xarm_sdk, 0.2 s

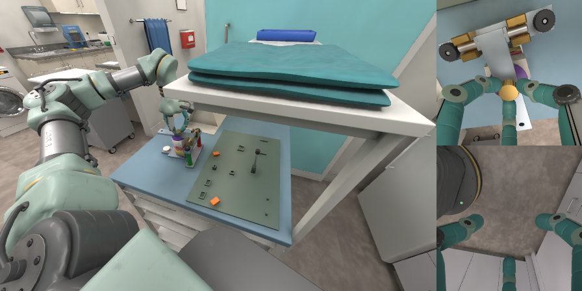R 234 -440 57, 0 0 -100, -3 -100 0, 70, tips 0 -43 147, 38 22 147, -37 21 147. L 416 473 139, 1 0 -100, -83 -56 -1, 21, tips 0 18 146, 17 -9 146, -17 -9 146. Base. Head 34 40. Camera 93 48 483, 63 43 -65, 56 -83 0
right.set_servo_cartesian([233.5, -440.4, 56.5, 179.8, 0.1, -1.9])
right.set_gripper_position(421)
right.move_thumb(0.0, -42.9, 146.6)
right.move_index(37.8, 22.1, 146.9)
right.move_middle(-37.3, 21.5, 146.7)
left.set_servo_cartesian([416.1, 472.7, 139.1, -179.7, -0.2, -55.8])
left.set_gripper_position(128)
left.move_thumb(0.0, 18.0, 145.6)
left.move_index(16.9, -9.1, 146.0)
left.move_middle(-16.5, -9.3, 145.5)
base.move(0.0, 0.0, 0.0)
head.move(34.3, 40.1)

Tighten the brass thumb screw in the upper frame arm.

right.set_servo_cartesian([233.4, -440.3, 56.6, 179.9, 0.1, -1.9])
right.move_thumb(0.0, -43.0, 146.6)
right.move_index(37.3, 21.8, 146.3)
right.move_middle(-37.3, 21.6, 146.8)
left.set_servo_cartesian([416.0, 472.8, 137.5, -179.7, -0.1, -55.9])
left.set_gripper_position(150)
left.move_thumb(0.0, 19.2, 145.5)
left.move_index(18.0, -9.2, 145.7)
left.move_middle(-17.7, -9.6, 145.3)
